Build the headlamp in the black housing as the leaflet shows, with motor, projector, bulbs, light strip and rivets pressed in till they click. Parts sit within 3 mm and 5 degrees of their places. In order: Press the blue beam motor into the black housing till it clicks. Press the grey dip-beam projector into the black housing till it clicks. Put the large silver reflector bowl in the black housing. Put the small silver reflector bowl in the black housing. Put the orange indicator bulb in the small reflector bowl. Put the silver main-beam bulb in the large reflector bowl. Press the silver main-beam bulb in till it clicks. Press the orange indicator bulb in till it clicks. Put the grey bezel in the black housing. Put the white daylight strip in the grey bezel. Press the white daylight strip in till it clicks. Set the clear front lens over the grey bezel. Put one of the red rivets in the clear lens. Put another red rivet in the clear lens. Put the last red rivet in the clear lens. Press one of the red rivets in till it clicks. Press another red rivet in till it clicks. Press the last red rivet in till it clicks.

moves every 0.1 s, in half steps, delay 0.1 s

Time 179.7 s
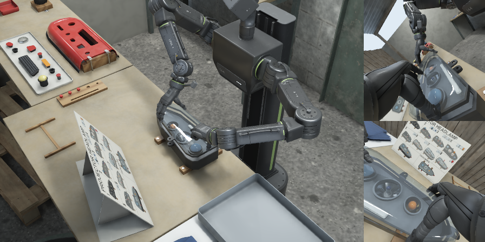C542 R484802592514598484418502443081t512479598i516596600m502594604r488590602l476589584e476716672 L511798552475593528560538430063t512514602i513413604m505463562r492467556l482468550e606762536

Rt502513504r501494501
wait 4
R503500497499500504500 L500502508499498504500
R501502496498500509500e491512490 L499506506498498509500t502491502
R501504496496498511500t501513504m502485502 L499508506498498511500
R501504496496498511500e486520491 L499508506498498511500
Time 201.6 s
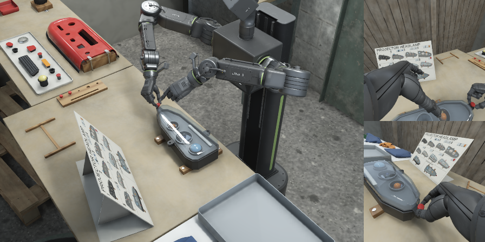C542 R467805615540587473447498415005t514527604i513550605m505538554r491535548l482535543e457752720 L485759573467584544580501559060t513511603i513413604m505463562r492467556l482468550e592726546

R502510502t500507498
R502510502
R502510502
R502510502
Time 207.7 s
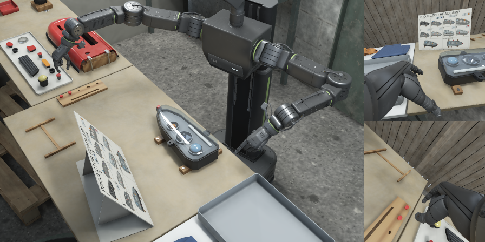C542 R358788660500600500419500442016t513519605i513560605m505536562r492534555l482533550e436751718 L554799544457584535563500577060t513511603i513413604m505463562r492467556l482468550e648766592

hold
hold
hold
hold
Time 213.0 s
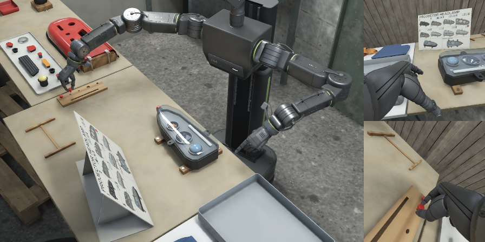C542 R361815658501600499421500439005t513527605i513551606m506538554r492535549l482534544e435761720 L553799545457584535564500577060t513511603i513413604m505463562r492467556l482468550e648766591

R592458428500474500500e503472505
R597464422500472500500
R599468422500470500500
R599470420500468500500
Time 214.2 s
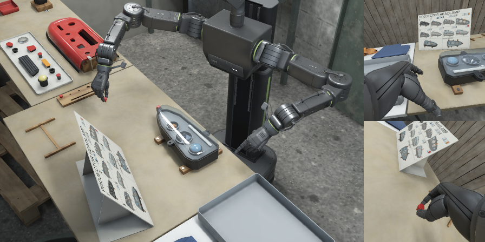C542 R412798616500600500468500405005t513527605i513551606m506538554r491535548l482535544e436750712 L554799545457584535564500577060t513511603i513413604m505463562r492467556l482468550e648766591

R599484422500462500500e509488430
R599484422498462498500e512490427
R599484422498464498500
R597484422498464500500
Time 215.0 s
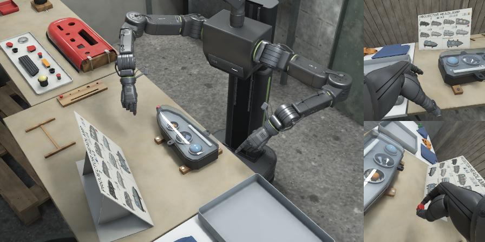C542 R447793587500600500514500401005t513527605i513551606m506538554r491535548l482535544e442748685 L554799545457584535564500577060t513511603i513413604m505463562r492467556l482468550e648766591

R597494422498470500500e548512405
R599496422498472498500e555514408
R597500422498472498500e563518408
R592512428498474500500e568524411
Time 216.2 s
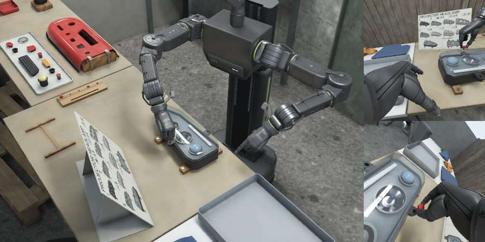C542 R482802559500600499547499412005t513527605i513551606m506538554r491535548l482535544e462757653 L554799545457584535564500577060t513511603i513413604m505463562r492467556l482468550e648766591

hold
hold
hold
hold
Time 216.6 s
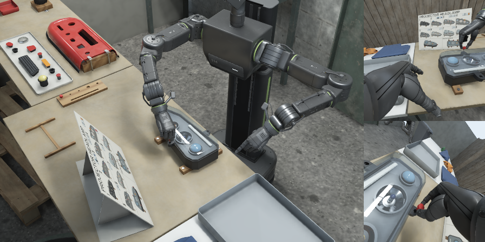C542 R482803559500600499547499412005t514527605i513550605m506538554r491535548l482535544e462757653 L554799545457584535564500577060t513511603i513413604m505463562r492467556l482468550e648766592

hold
hold
R497498505500498500500
hold
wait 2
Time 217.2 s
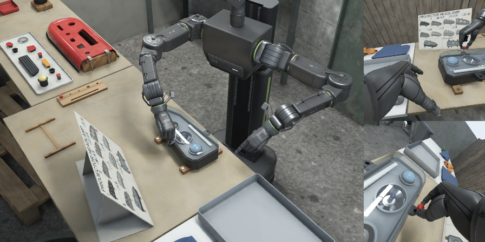C542 R481803559500600499548499412005t514527605i513550605m506538554r491535548l482535544e462758653 L554799545457584535564500577060t513511603i513413604m505463562r492467556l482468550e648766591

R499502504499500496500
R497508507496502493500
R495508507496502493500
R497508505
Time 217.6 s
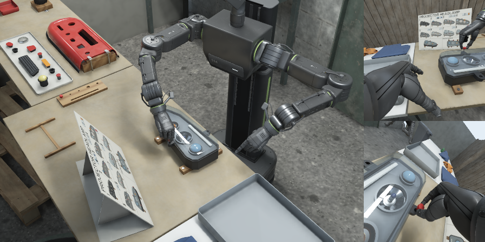C542 R481804560503600498547497412005t514527605i513550605m506538554r491535548l482535544e462759654 L554799544457584535564500577060t513511603i513413604m505463562r492467556l482468550e648766591

R499506504t499508498i501493498
R501508504
R501510504
R498510502
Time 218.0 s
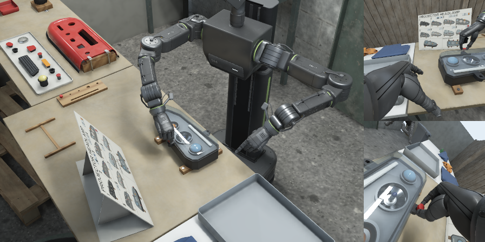C542 R481805560504600498547496412005t513527605i513551605m506538554r491535548l482535544e461760655 L554799545457584535564500577060t513511603i513413604m505463562r492467556l482468550e648766592

R498510502
R500508502
R501506504
hold
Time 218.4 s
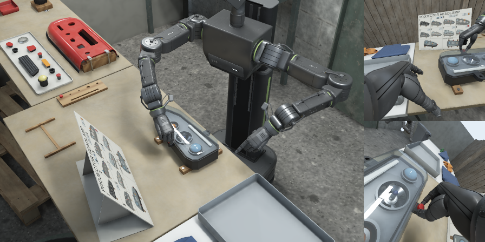C542 R481807560504600498547496412005t513527605i513551605m506538554r491535548l482535544e461761654 L554799545457584535564500577060t513511603i513413604m505463562r492467556l482468550e648766592

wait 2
Rt501504499i501496499
Rt500499500i500499500
Ri500501500
Rt500498500i500501500
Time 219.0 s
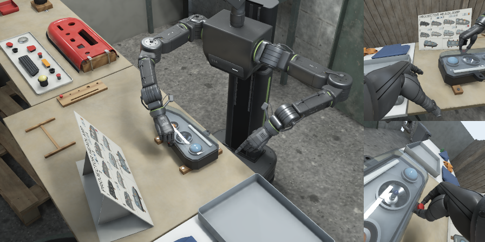C542 R481808560504600498547496412005t513527605i513551606m506538554r491535548l482535544e460761654 L554799545457584535564500577060t513511603i513413604m505463562r492467556l482468550e648766591

Rt500498500i500502500
Rt500497500i500503500
Rt500494500i500506500m500500502r500499502l500499502
Rm500498504r500499504l500499503
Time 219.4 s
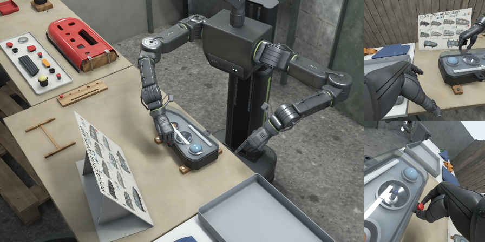C542 R481808560504600498547496412009t513525605i513554606m506538554r491535548l482535544e460761654 L554799545457584535564500577060t513511603i513413604m505463562r492467556l482468550e648766591

Rt500497500r500499503
Rm500500505
Rm500500505r500500502l500500501
Rl500500501
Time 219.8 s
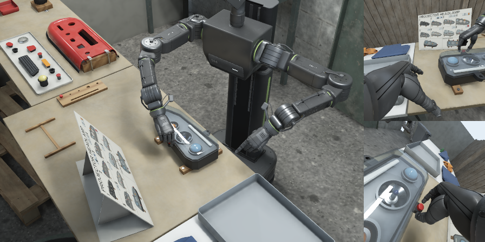C542 R481808560504600498547496412015t513520605i513559606m506536558r491534551l482533547e460761654 L554799545457584535564500577060t513511603i513413604m505463562r492467556l482468550e648766591

R501488504
R501470504r500500502l501500501
R501452504t500499500i500501500l501500501
R502440508r500500502e504468499
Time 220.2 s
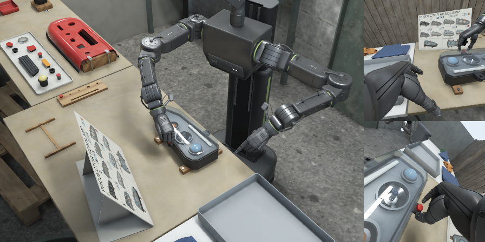C542 R481806560504600498547496412015t513520605i513559606m506536562r491534553l481533548e460760655 L554799544457584535564500577060t513511603i513413604m505463562r492467556l482468550e648766592

R503438514l500500501e500466502
R504436518l500500501e498464509
R503442512e503474503
R497452497e516484490
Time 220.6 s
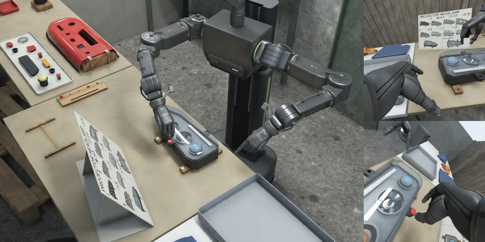C542 R482795561504600498547496412016t513519605i513560606m506536562r491534555l482533549e460754656 L554799545457584535564500577060t513511603i513413604m505463562r492467556l482468550e648766592

R495468489l500500501e523490483
hold
hold
hold
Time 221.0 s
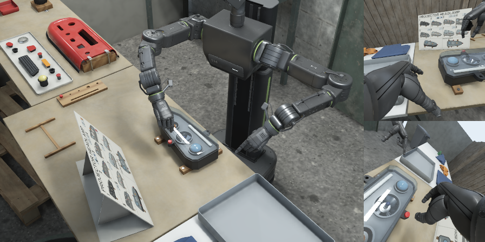C542 R481789560504600498547496412016t513519605i513560606m506536562r491534555l482533550e462752655 L554799544457584535564500577060t513511603i513413604m505463562r492467556l482468550e648766591

hold
Rl501499500 B498497505
B492488518
B485475536
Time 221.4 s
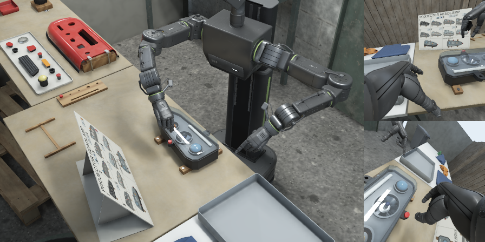C542 R482789560504600498547496412016t513519605i513560606m506536562r491534555l482533550e462751654 L554799545457584535563500578060t513511603i513413604m505463562r492467556l482468550e648766592

B479464550
B476458558
B476458558
B479463552
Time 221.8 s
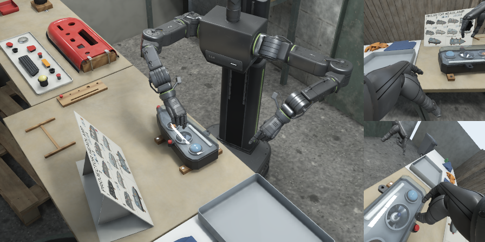C542 R495788566504600498559496420016t513519605i513560606m506536562r491534555l482532550e462751657 L569799561453584528552501586060t513511603i513413604m505463562r492467556l482468550e656767621

B484473539
B492486521
hold
hold
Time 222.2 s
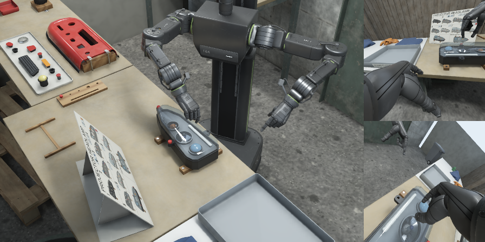C542 R505788572504600499568496427016t513519605i513560606m506536562r491534555l482532550e463752657 L579798576450584522541501591060t513511603i513413604m505463562r492467556l482468550e658766645

hold
hold
hold
hold
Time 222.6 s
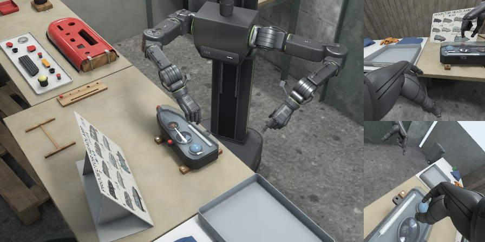C542 R505789570504600499568496427016t513519605i513560606m506536562r491534555l482532550e462751657 L579799574450583522541500591060t513511603i513413604m505463562r492467556l482468550e658766645

hold
hold
hold
hold
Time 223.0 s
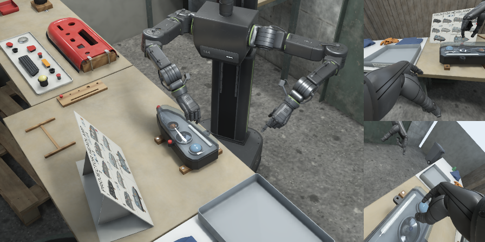C542 R505789570504600499568496427016t513519605i513560606m506536562r491534555l482532550e462751657 L579799575450584522541500591060t513511603i513413604m505463562r492467556l482468550e658766645

R495496507
R479492515500504500500
R457488526500510500500
R425490542502518498500
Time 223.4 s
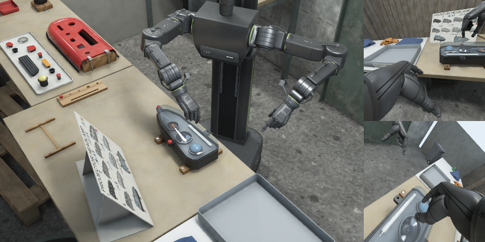C542 R504788571504600499568496427016t513519605i513560606m506536562r491534555l482532550e461751658 L579799575450584522541500591060t513511603i513413604m505463562r492467556l482468550e658766645

R404494555505522495500e419488557
R391500560506526492500e415492569
R387502563508528488500e419498570
R387506563509530486500e424510573
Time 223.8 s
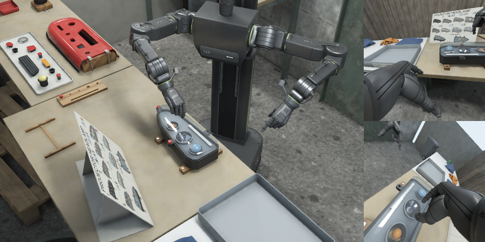C542 R489787579507600500558496419016t513519605i513560606m506536562r491534555l482532550e447749668 L579799575450584522541500591060t513511603i513413604m505463562r492467556l482468550e658766645

R385508563511530483500e432512573
R385510563512532481500e439514575
R385512563510534481500e445514574
R385512563508536482500e449518575
